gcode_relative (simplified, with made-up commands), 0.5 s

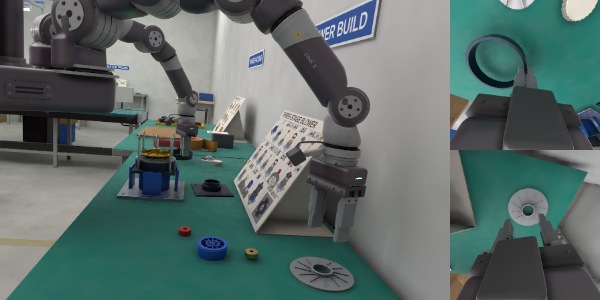R 399 -579 88, -1 0 -100, -14 -99 0, 56. L 557 259 43, 1 0 -100, -6 -100 0, 5. Base. Camera -116 -943 326, 58 80 -18, 82 -57 9

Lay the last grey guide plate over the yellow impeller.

T1 G91 G1 X-0.3 Y-0.2 Z0.0
T2 G91 G1 X-44.3 Y-68.0 Z58.4 A0.2 B-0.1 C13.6 S0.4
